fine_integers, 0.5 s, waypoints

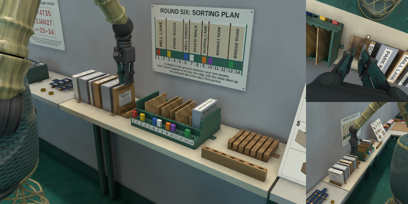R 611 61 166, -1 -1 -100, -30 95 -1, 20. Base. Camera 46 -1018 585, 50 77 -40, 83 -55 -3
61093,6055,16572,4719,-30996,100,2037,0,0,0

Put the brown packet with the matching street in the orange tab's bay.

59917,9382,16150,4817,-31005,-69,2037,3,1,4
